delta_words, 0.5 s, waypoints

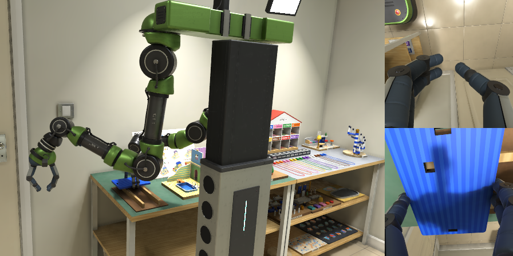R -300 627 1660, 0 100 0, 55 0 -83, 119, tips 0 -67 147, 12 68 147, -12 68 147. L -530 472 1143, 0 100 0, -91 0 -41, 18, tips 0 18 146, 12 -17 147, -12 -17 147. Base. Camera 680, 1 19 98, 100 -5 0

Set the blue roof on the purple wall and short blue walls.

R right 131 up 133 away 25 tipaway 1 tipright 1 close 15t500527504i500476504m500476504 L right 0t500500500i500500500m500500500 B500500500
